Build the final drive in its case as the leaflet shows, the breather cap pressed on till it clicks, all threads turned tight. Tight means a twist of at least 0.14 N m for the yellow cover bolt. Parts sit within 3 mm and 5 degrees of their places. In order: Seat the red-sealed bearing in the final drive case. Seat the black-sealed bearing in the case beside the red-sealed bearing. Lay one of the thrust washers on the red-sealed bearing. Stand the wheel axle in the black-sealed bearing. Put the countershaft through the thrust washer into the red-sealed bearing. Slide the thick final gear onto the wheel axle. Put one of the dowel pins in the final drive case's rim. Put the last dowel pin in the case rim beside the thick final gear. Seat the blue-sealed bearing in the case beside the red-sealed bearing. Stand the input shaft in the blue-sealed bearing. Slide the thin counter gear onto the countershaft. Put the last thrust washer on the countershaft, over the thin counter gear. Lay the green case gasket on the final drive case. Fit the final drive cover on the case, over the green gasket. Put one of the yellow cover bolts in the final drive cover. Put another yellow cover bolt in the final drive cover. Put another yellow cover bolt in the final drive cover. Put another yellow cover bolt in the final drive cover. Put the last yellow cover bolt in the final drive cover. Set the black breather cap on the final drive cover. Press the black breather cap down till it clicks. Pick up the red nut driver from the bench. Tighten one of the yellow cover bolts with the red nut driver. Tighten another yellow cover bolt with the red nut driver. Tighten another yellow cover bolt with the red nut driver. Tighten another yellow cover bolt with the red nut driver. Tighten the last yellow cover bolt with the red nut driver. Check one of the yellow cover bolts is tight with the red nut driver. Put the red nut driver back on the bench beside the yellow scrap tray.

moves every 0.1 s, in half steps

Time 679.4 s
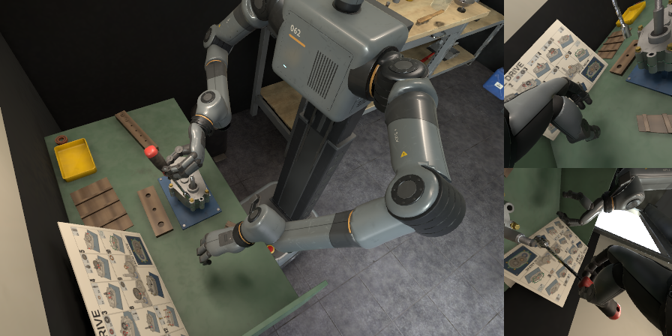C555 R465675364417528451550497413019t517529623i525564625m506563624r486562621e489663495 L501715325500600501599499516046t517484624i526422624m506422624r485422621e581602307

R548504504505496535500e524514504
R544504503504494532500e524512502
R536504503504494530500
R526504502502496524500
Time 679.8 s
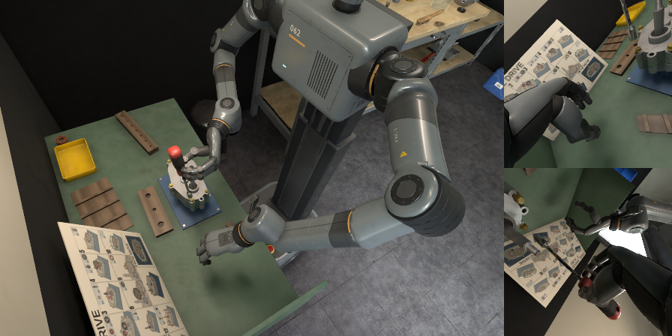C555 R474676364415509449552513416019t517529623i525564625m506563624r486562621e494665496 L501715325500600501599499516046t517484624i526422624m506422624r485422621e581602307

R520508500501498514500
R516514501
R508520501
R502520500
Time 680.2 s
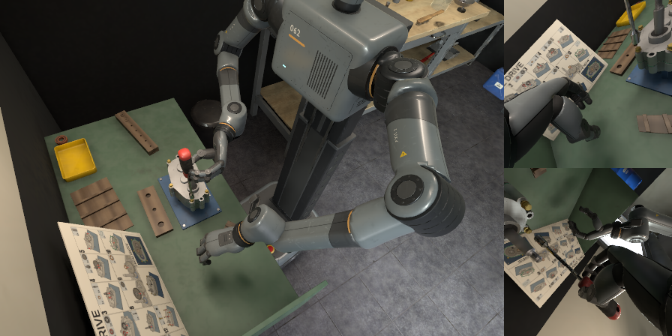C555 R478678364415503448552516416019t517529623i525564625m506563624r486562621e497667496 L501715325500600501599499516046t517484624i526422624m506422624r485422621e581602307

R500512500
hold
hold
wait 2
R502502502502498502500
